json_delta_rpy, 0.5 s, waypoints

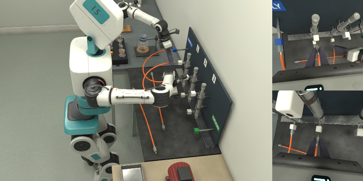R 546 29 83, 31 32 -90, 0 -94 -33, 17. L 545 184 233, 31 -16 -94, 0 -99 17, 17. Base. Camera 82 -1235 1300, 12 73 -67, 99 -14 3

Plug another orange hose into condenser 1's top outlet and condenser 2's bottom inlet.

{"right": {"position": {"x": 13.4, "y": 0.4, "z": 0.2}, "rotation": {"roll": 0.0, "pitch": 0.1, "yaw": 0.0}, "grip": 0.00}, "left": {"position": {"x": 13.7, "y": -0.3, "z": -0.9}, "grip": 0.00}}
